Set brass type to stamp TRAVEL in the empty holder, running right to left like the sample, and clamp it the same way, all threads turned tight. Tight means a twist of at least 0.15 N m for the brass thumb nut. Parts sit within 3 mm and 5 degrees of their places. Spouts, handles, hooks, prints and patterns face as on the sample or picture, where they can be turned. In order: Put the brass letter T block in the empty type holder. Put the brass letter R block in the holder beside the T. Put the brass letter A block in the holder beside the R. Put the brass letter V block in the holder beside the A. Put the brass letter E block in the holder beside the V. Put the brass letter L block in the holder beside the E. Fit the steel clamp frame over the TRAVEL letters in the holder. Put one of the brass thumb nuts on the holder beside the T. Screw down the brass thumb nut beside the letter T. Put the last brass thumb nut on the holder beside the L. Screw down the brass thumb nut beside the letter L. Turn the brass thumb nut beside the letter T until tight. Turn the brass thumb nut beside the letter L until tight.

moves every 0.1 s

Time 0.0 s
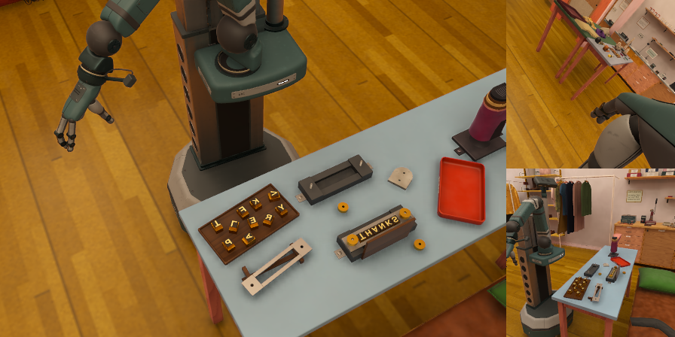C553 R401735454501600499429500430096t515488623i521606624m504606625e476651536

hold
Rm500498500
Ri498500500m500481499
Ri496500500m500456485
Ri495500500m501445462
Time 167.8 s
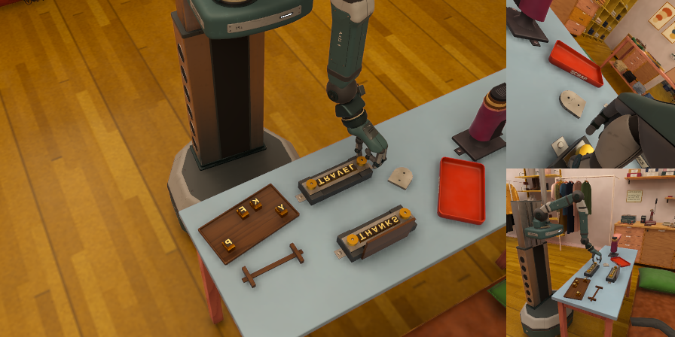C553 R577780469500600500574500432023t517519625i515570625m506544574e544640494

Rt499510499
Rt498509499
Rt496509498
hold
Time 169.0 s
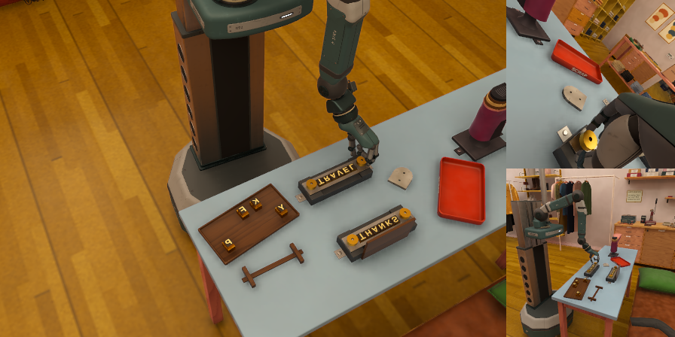C553 R571780471501600499572499431018t513527624i515576626m506544574e542639493

R493501482501504501500i500494499
R503500484500502500500t501498500i500494499
R513500490500499500500i500498500
R518500500500497500500i499500500
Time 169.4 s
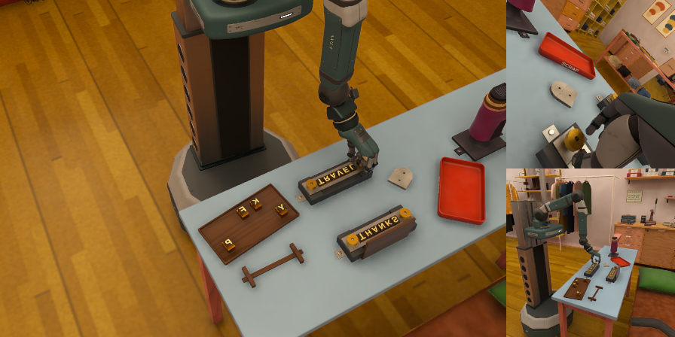C553 R572780465500600500570500429019t515523624i515570625m506544574e541640491

R518499510500495500500i500501500
R513499515499495499500
R506500518499496499500t504508500
R496500515t503509499
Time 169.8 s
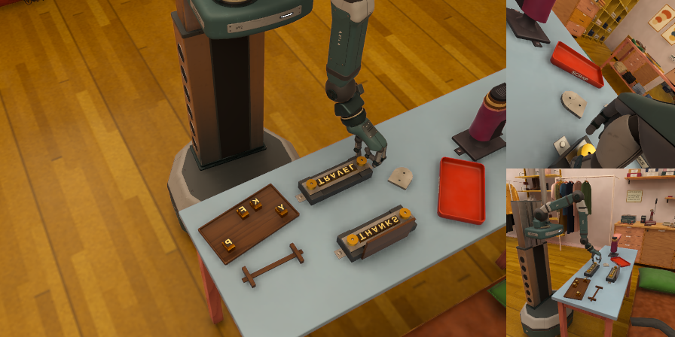C553 R576780471500600499575500433021t515521625i515571625m506544574e544640495

R486500510501501500500t501503500
R482500500500503500500
R482500490500505500500t499498500
R487501484500505500500
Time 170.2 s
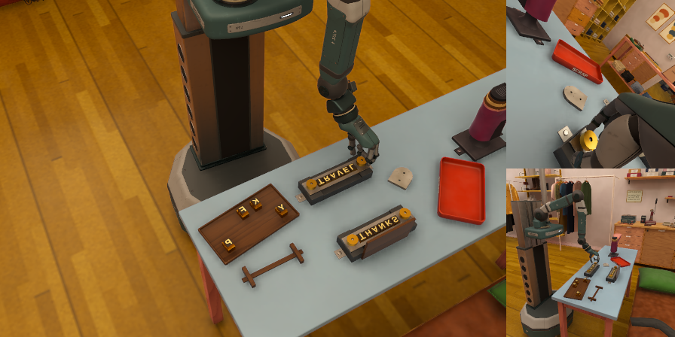C553 R571780471500600499572499431021t516524624i516576626m506544574e543639493

R493501481501504500500i499494500
R503500484i500494500
R513500490500499500500i500498500
R518500500500497500500
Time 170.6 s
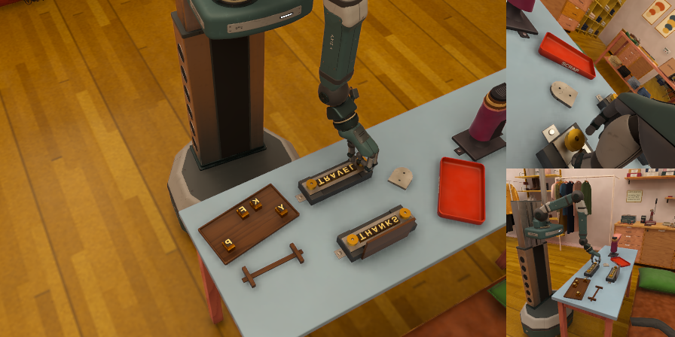C553 R572780465500600500570500429019t515523624i515570626m506544574e541640491

R518499510500495500500i500501500
R513499516500495500500t504504500
R506500518500496500500t506508500
R496500514t504509500
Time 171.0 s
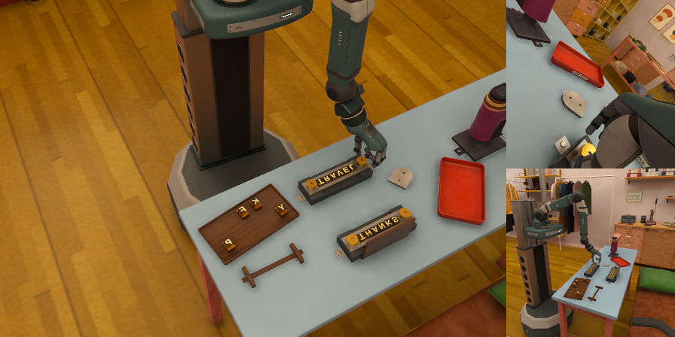C553 R576780471499600500575500433021t515521625i515571626m506544574e544640495

R486500509500501499500t501503500
R482500500500503499500t499500500
R482500491500505500500
R487500484500505500500
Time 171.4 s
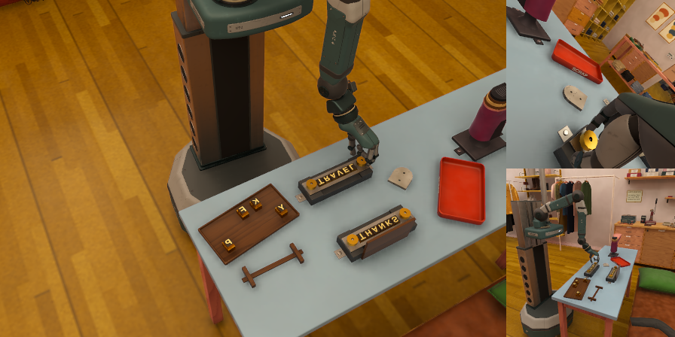C553 R572780472500600500573499432020t516524625i516575626m506544574e543640493

R493501481500504500500i500494499
R504500484t500499500i500494499
R513500490500499501500i500498500
R517500500500497501500
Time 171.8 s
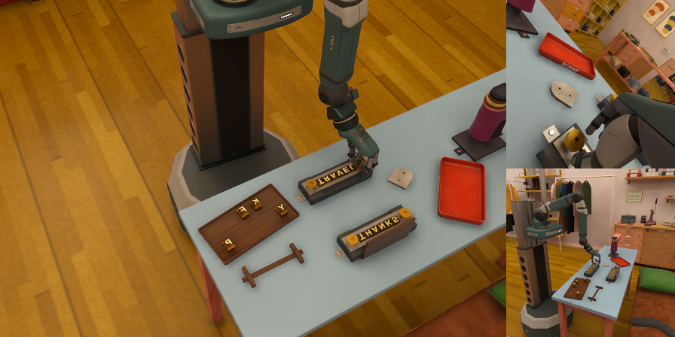C553 R572780465500600500570500429019t515523625i516570625m506544574e541640491

R517500510500495500500i500501500
R513500516500495499500t503504500
R507500518500496499500t505508499
R496500515t504508499
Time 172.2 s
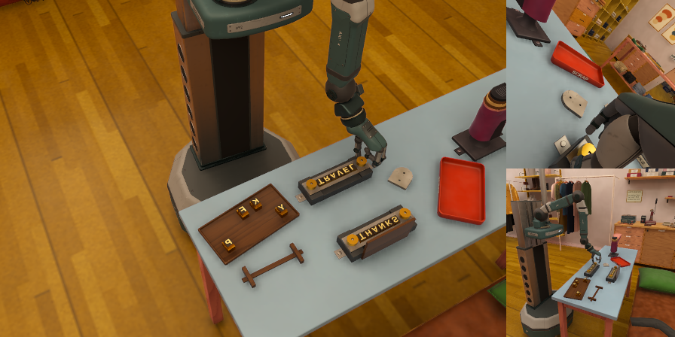C553 R576780471500600500575500433021t515521625i516571625m506544574e544640495

R486499510500501500500t501503499
R482500500500503500500t499500500
R483501490500505500500
R487501484500505500500
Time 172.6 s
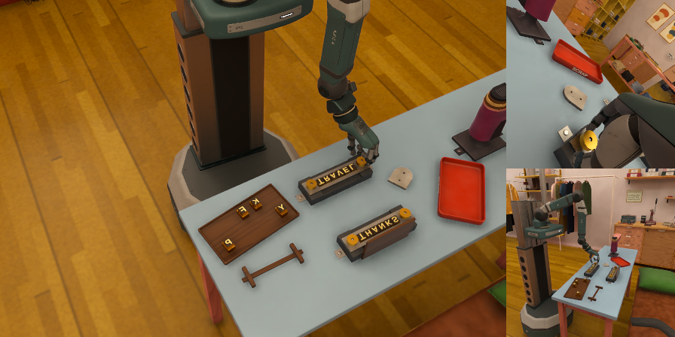C553 R571780471500600499572499431021t515524624i516576626m506544574e543640493

R493501481501504500500t500499500i499494499
R503500484i499494499
R513500490500499500500i499498500
R517500500500497500500
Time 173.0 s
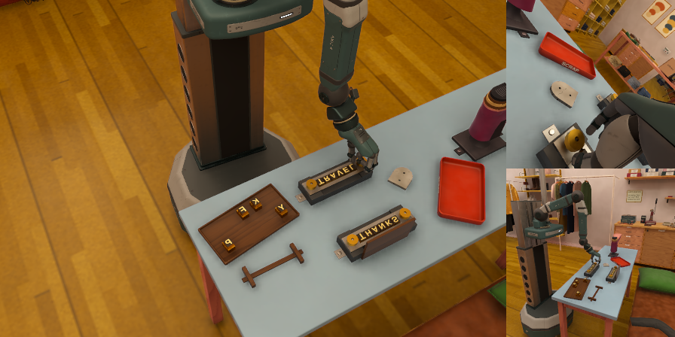C553 R572780465500600500570500429019t515523624i515570625m506544574e541640491

R517500510500495500500
R513499516500495500500
R507500518500496500500t505508500
R496500515t504508500
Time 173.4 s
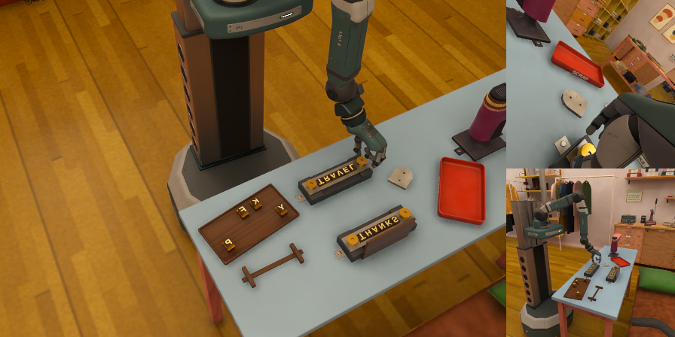C553 R576780471499600500575500433021t515521624i515571625m506544574e544640495

R486500509500501499500t501503500
R482499500500503499500t499500500
R483500491500505500500
R487501484500505501500t499499500i500497500
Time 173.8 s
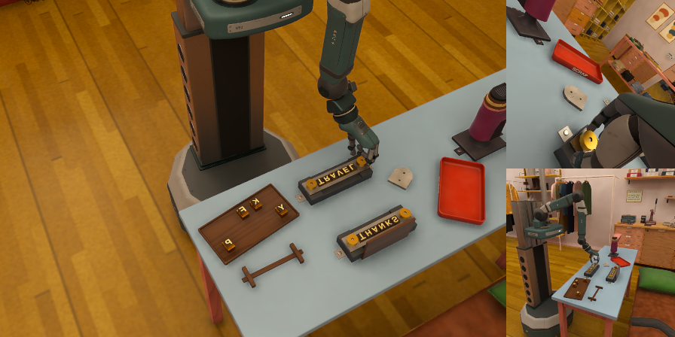C553 R571780471500600500572499431021t515524624i515576626m506544574e543640493

R493501481500504501500t500499500i501494499
R503500484500502500500i501494499
R513499490500500500500i500498500
R517500500500497500500
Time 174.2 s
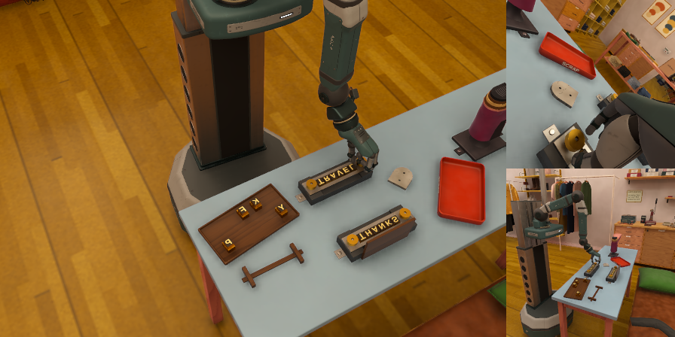C553 R572780465500600500570500429019t515523624i516570625m506544574e541640491

R517500510500495500500i499501500
R513500516500495500500t504504500
R507499518500496500500t507507500
R496499514t506508499
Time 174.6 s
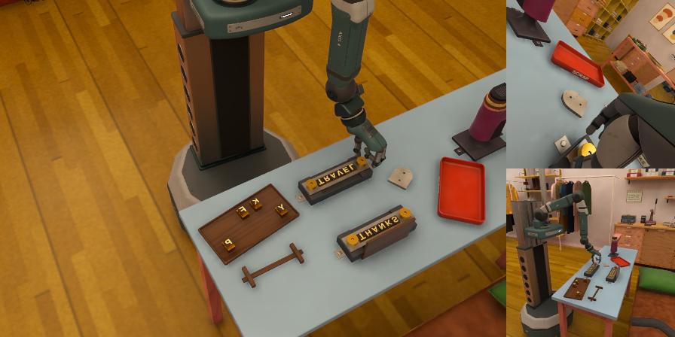C553 R576780471499600500575500433021t514521625i515571625m506544574e544640495

R485500509500501499500t502503500
R482500502500503499500t499500500
R485500496500503500500
R489501494500503501500t499499500i500497500
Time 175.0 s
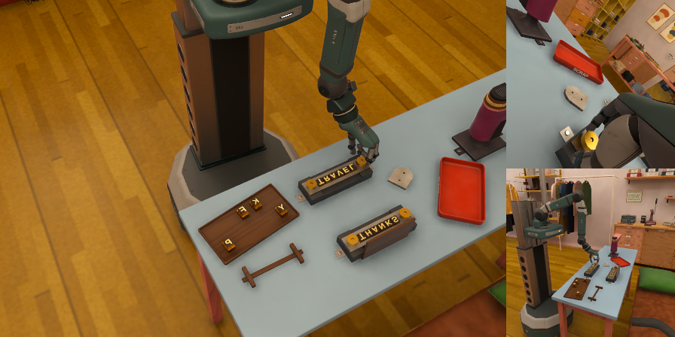C553 R572780473500600500573499432020t516524624i516575626m506544574e543640494

Ri499494499
Ri499492499
Ri499490499
Ri499493499
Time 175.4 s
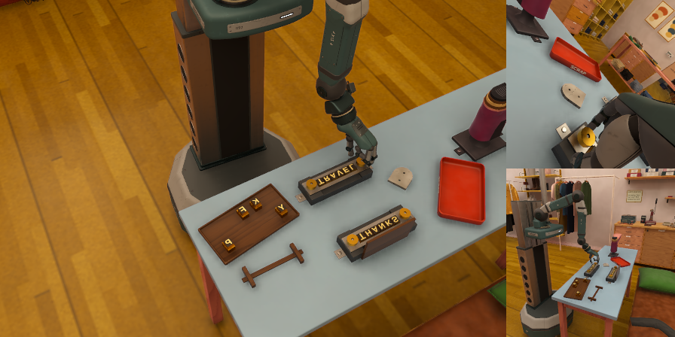C553 R570780471500600500572500431022t515523624i516577626m506544574e542640493

Rt500498500i500496500m500500501
Rt500490501i501505501m500501513
Rt500478501i503514501m499513534
Rt500470500i506524499m499542547
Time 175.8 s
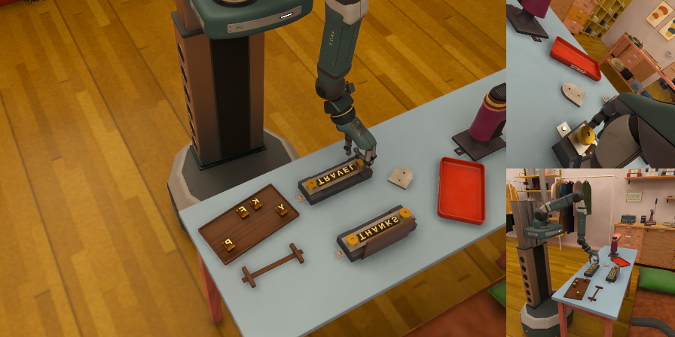C553 R569780471500600500572500431035t515514625i516584627m506545590e542640493

R499500500500500500500t500474498i506520498m501554536
Ri506514497m502549516
R501502499m502540508
Rm501542501
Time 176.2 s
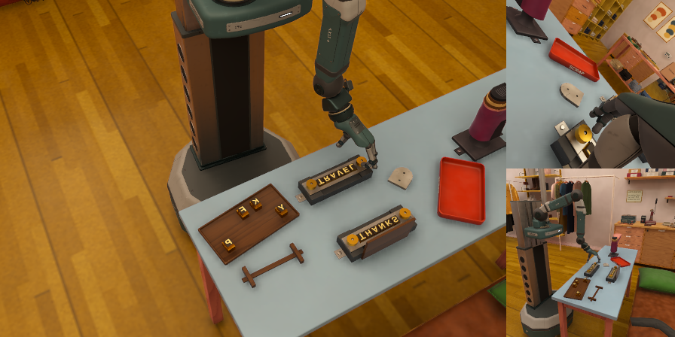C553 R569779471500600499572499430095t515489623i524605624m507593626e542639493

Ri500501500m500521498
Rm500503500
Rm500494501
Rt500502501i500498501m500493502
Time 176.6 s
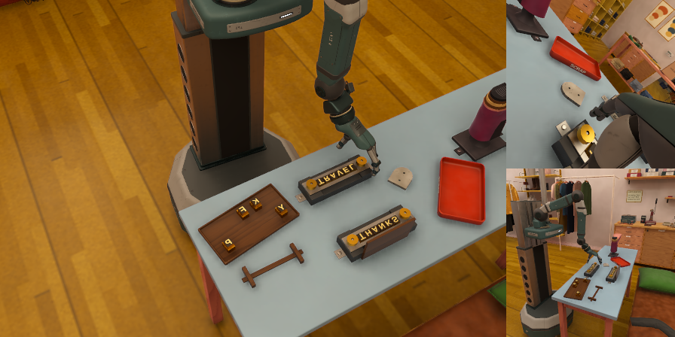C553 R569780471500600500572500431096t515488623i524605624m507610625e542640492

R501500500499498501500t500516501i500487501m500485500
R502501500496493502500i500488501m500487500
R505502499493488504500t500512501i500489500m500489500
R506503499490484506500i500490499m500488500
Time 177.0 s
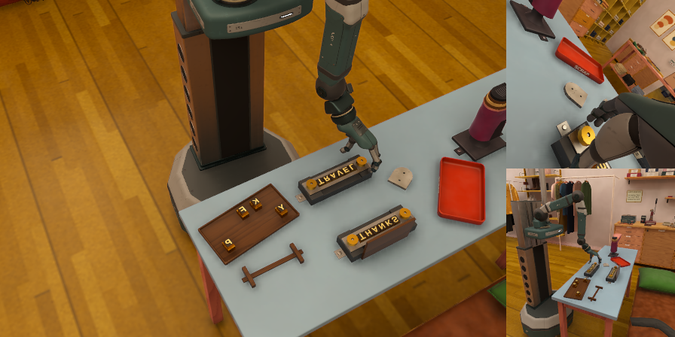C553 R570781471497600494578499437076t515502626i524592626m507595625e543640493

R507503499489481507500t500502499i500490500m500488500
R507504499488481508500t500501498i500489500m500488500
R506504499489483507500t500506499i500488500m500488500
R505503499491486505500t500509499i500489500m500488500
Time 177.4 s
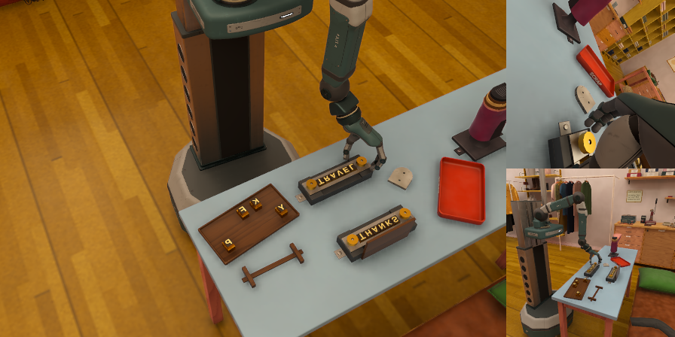C553 R573782470491597476592499460058t515506625i524579626m507580625e545643494

R503501500494491503500t500510500i500495500m500495500
Rt500511500i500497500m500496500
Rt500503500m500499500
Rt500503499i500497499m500497499
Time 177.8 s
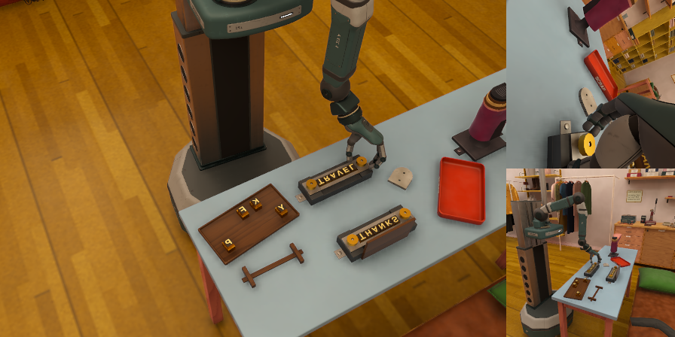C553 R573782469490595470595500468044t515513625i524572625m507572625e546643494

Rt500507499i500496499m500496499
Rt500509499i500495499m500496499
hold
Rt500509499m500496499
Rt500506500i500497500m500497500
R501501499500500500500t500507499i499500500m500499500
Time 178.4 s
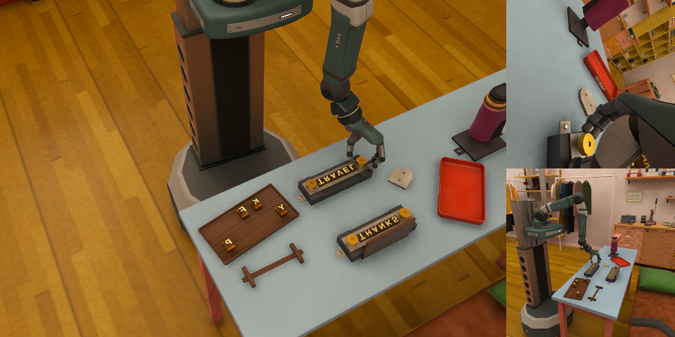C553 R573782469490595471595500467036t515516624i524568625m507567624e546643494

Rt500508499
Rt500510499i499495500m500496500
Rt500510499i500494499
R501502500t501511499i500493499m500496499
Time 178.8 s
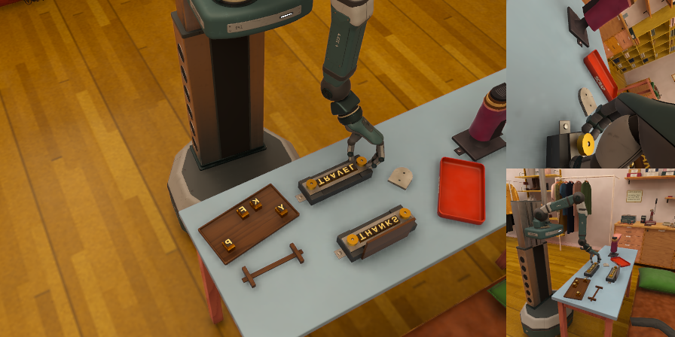C553 R573782469490595471595500468032t515519624i524567625m507564624e546643494

Rt501511498m500498499
R501502499502502499500t501512498i499493498m500498499
R501502499504506498500t501512498
R501502498506509497500t501512498i499493498m499497499
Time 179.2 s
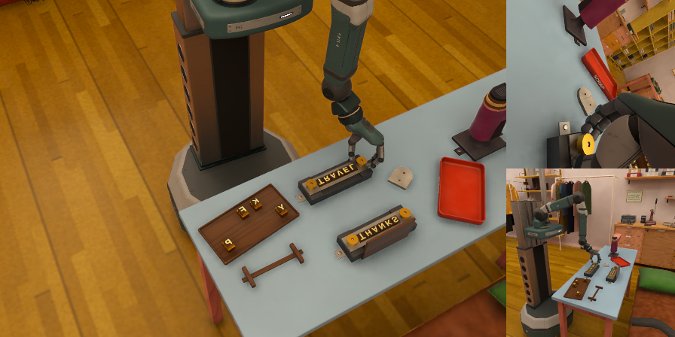C553 R573782469490596475593500463028t514522623i524566625m507563624e545642494

R500502498507510496500t502510499i499494499m499498500
R500502498507510496500m500498499
R500502498506510496500t502509498i498494498m500498499
R499502498506511496500t504514497i498489498m500493498
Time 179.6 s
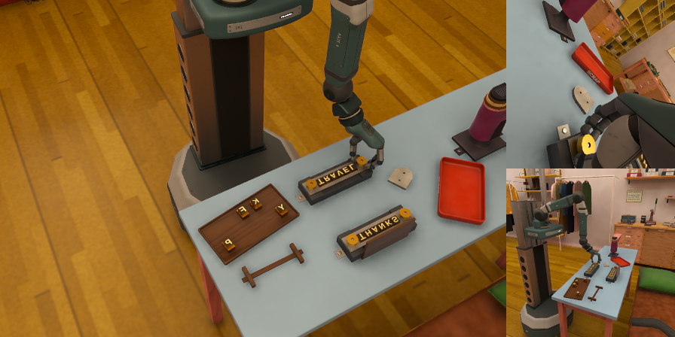C553 R574782469491599486587500450024t512524623i524565625m506563623e545642494

R499502497506511495500t505515497
R498502497506511495500t506516496m500492498
R498502497506511496500t505519496i498489497m500492498
R497502497506511496500t506521495i497489497m499491498
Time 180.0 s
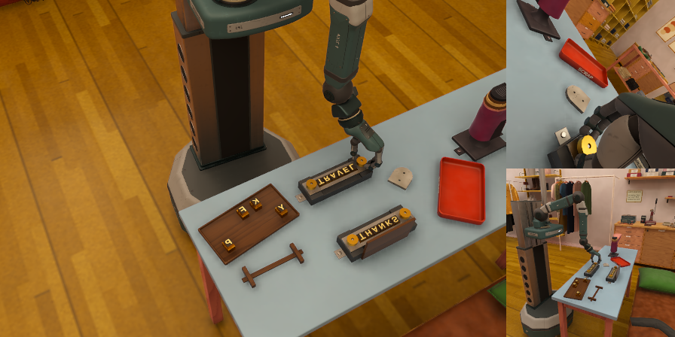C553 R574782469496600495579500438022t511524623i525562625m507561624e544641493

R497502497506511495500t507522494i497488496m499490497
R497502497505512495500t508524494i497487496m499489496
R496502497505512495500
R496502497505511495500t510526493m500487496
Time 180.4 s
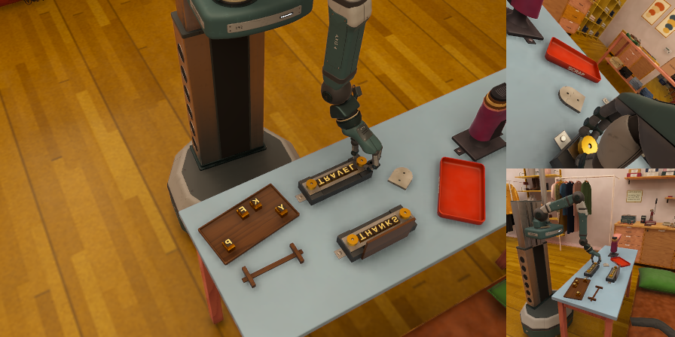C553 R574782469502600502570500428021t510525624i525560626m506562624e543642493

R496503497505511495500
R495503497505512494500t511527491i496488495m499486494
R496503498505512494500
R496504499505511494500
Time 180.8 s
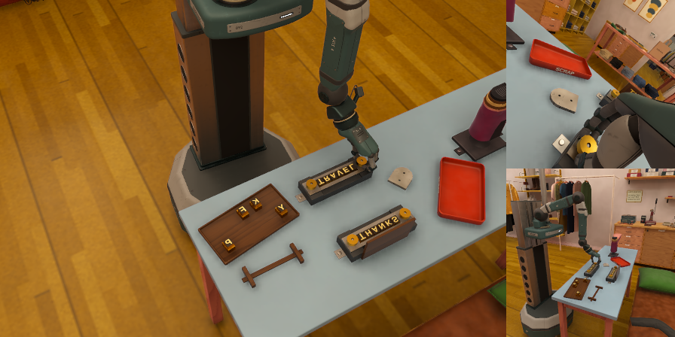C553 R574781469512599507557499418019t511525624i523557625m506561624e543642492

R496503499505511494500
R497504499504508496500
hold
R498504500501502499500
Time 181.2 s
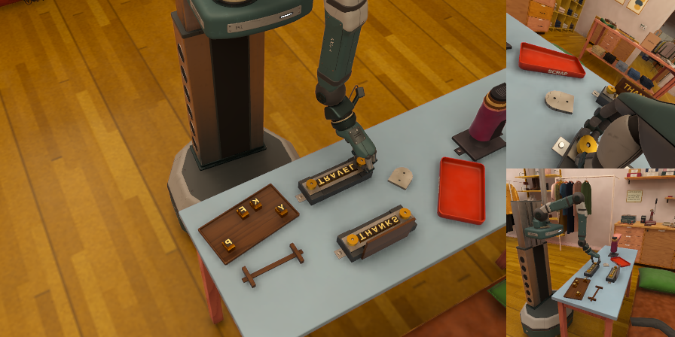C553 R574781469518598509551499414019t511525624i523557625m506561624e543643491

hold
hold
R500500500500500500500
hold
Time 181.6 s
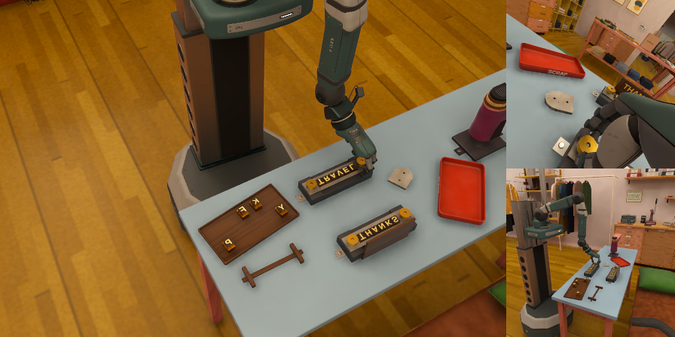C553 R574781469518598509551499414019t511525624i523557625m506561624e543643491

hold
hold
hold
R499502500t505515496i499495498m500492497
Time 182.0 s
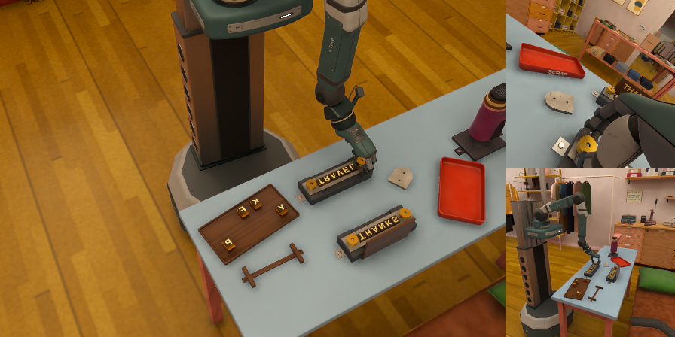C553 R574781469518598509551498414019t512525624i523558625m505561624e543643491

R498503500501500501500t500501500i500499500m500499500
R498503500499497503500t500498500i500502500m500502500
R499503501497493504500t500496500i500504500m500504501
R500503502494489506500t501494500i500511500m500508501
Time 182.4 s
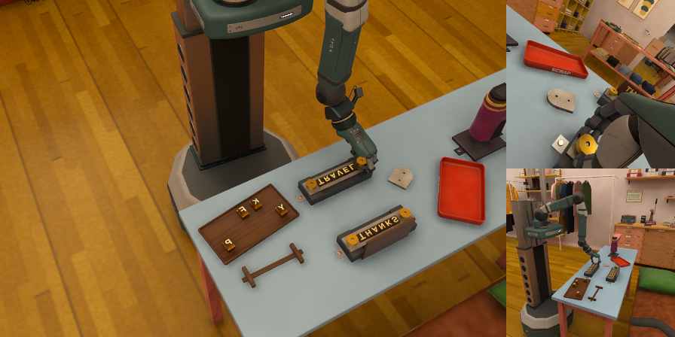C553 R573782469514599507556498417025t512522624i523562625m506563623e543643491

R501502502492485508500t502496500i500512500m500511502
R502502502490481509500t502499500i500509500m501512502
R503502502488479510500t502503500i500506500m501510502
R503501503488479510500i500501500m501503501
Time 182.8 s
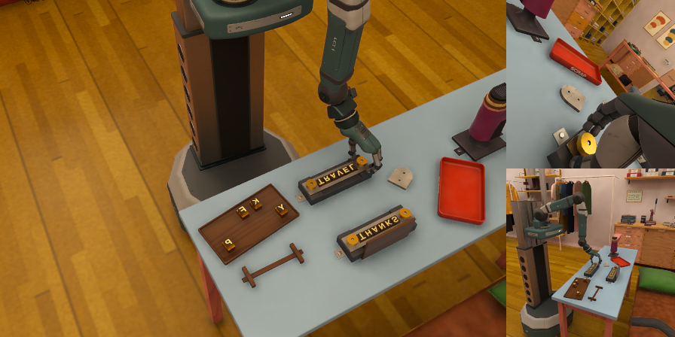C553 R573782469500600493577495436040t516519624i523572625m506575625e544643492

R502500503488479510500t500507500i500499500m500497500
R502501502488480510500t499508499i500497500m500495499
R502501501489481509500t499509499i500497500
R502501501491485507500t498509499i500497500m500497499
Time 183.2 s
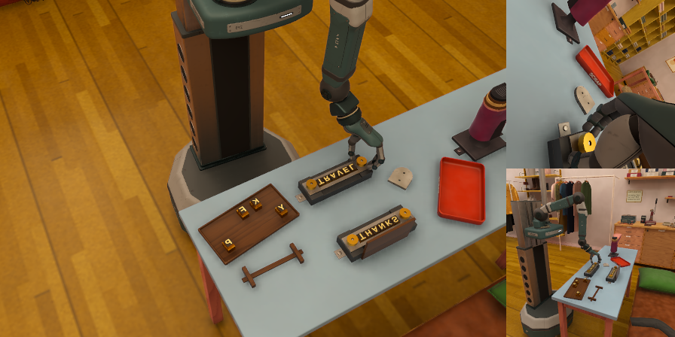C553 R573782470492597478590498457034t520521624i523570625m506571625e545643494

R502501500493489505500t496509499
R502501499496493503500t495510498i500498499m500498499
Rt494510498i500497500m500498500
hold
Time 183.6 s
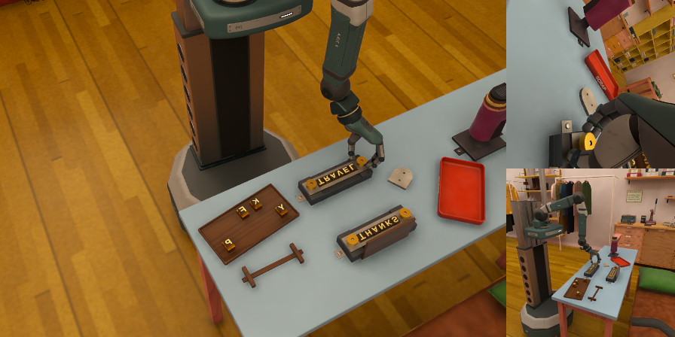C553 R573782470489595471594501467030t522523624i523569625m506568624e546643494

Rt493507499i500499500m500500501
Rm500501500
Rt494514497i499496499m500498499
R502501498500500499500t494515497m500497499
R502501497502503498500t495516496i500495499m500496499
R503500496504507497500t495517496
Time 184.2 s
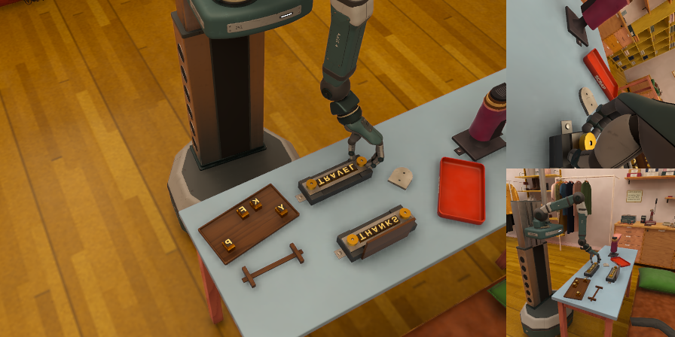C553 R573782470490596474593500464029t522523624i524568625m507566624e546643494

R503500496506509497500t495518495i499494498
R502500496506510496500t496519495m499497499
R502500496506510496500t497520494i499494498
R502500495506510496500t498521494m500496498
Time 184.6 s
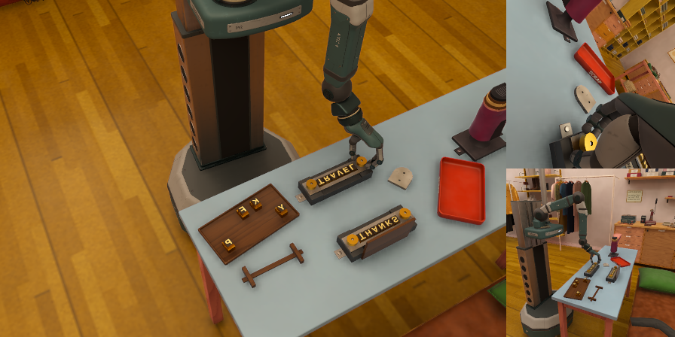C553 R573782470491598485588501452027t518525624i524567624m506566623e545642494

R501500495506511496500i499493498
R501500495506511495500t500522493m500495498
R500500495505511495500t500523493
R500500495505511495500i498493498
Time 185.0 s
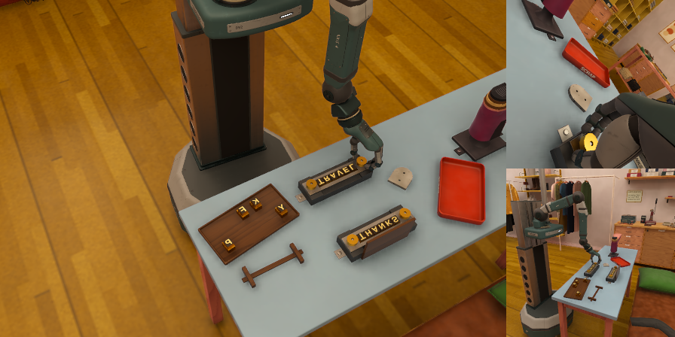C553 R573782470494600494581501441025t516526624i524566624m506566623e544642493

R500500495505511495500
R499500494505511494500
R499500494504511494500
R498500494504511494500
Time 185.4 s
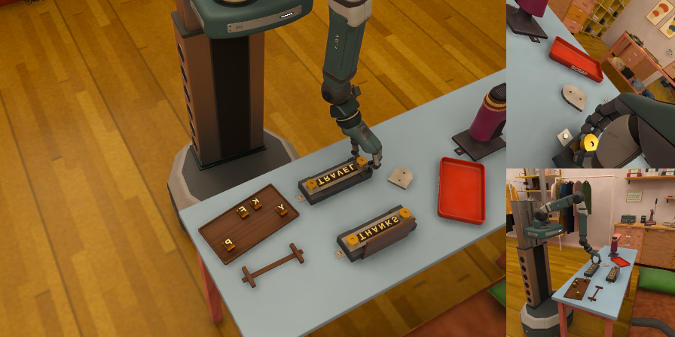C553 R574782470502600502570500429023t514527624i524565624m506566622e544642493

R497500494504511494500
R497500494504512494500
R497501494504512494500
R496501494504512493500
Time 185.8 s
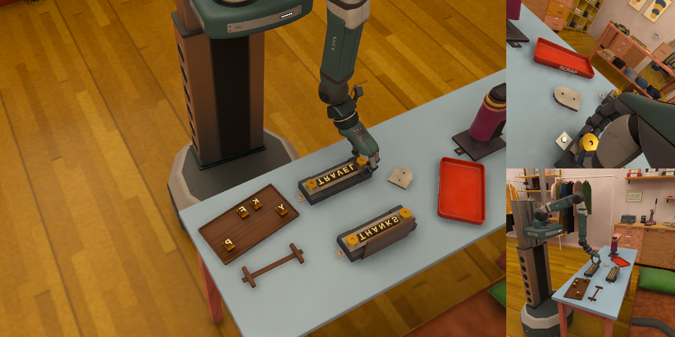C553 R573782470510599508559500419021t514528623i523562623m507566622e543642492

R497501495504511493500t504525491i499493499m499490498
R498501496504510494500
hold
R498502497501503498500
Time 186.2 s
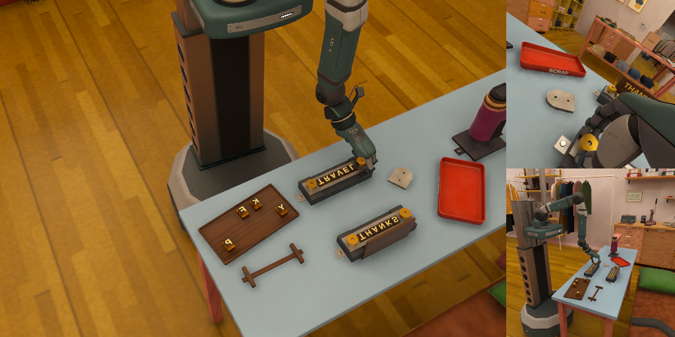C553 R573782469517598510550500414020t512527624i523560624m506564622e543643491

hold
hold
R499501498t504520494i499496499m499493499
R499499498t501507499i500499500m500498500
R498492497t500499500i500501500m500501500
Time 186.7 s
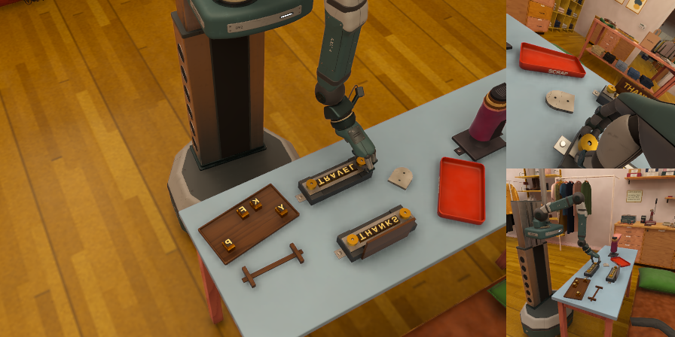C553 R573782469518598510550499413021t513527624i523561624m506565623e543643491

R496484496500501501500t500497500i500503500m500503500
R487479492497498503500t499496500i500504500m500504500
R475482487494495507500t500498499m500502500
R464490482492492510500t501497500i500505501m500501501
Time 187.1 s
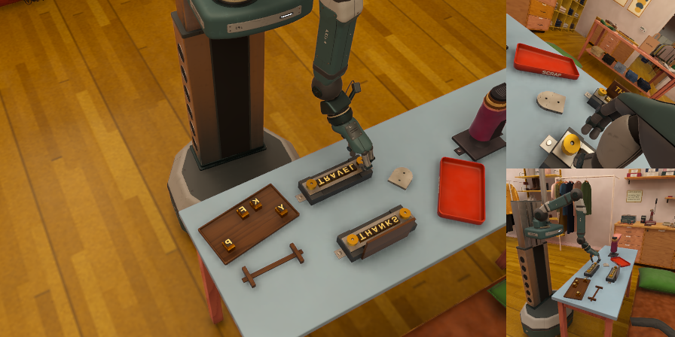C553 R568775466513599506553498415029t512523624i523565624m506568623e538636491

R458496479490491512500t502499500i500505501m500502501
R456499477490490513500i500505501m500503502
R456501478490491513500
R460501479492492513500
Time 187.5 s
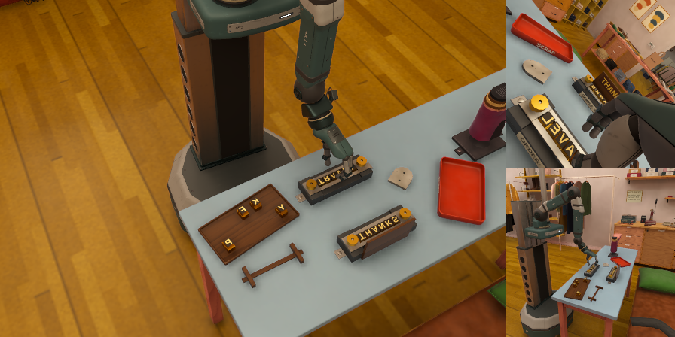C553 R550774456496600492564497423034t514522624i523570625m506571625e528634484

R465502482493493511500t501500500
R475505486495495508500
R483510492497496506500
R491507495
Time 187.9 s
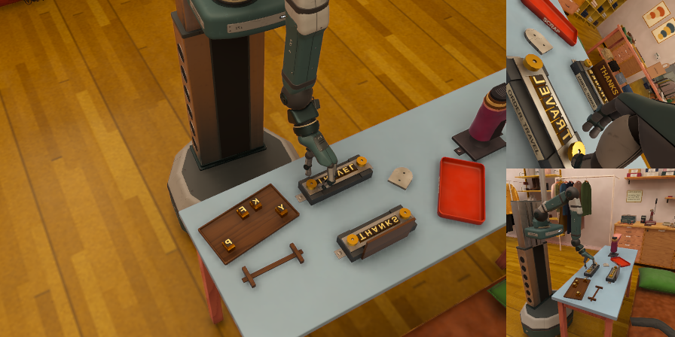C553 R539776450484597484570500429034t515522624i523571625m506571625e523636480

R496503498
hold
hold
R499508500m500501500
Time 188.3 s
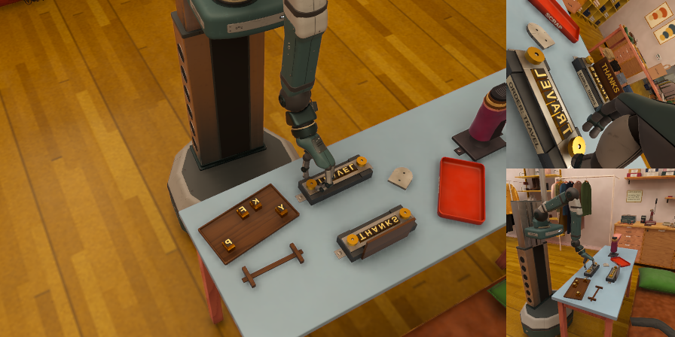C553 R538777450484597483571500429034t515522624i523571625m506571625e522637479

R497514501500500500500
R498511501
R499504500
hold
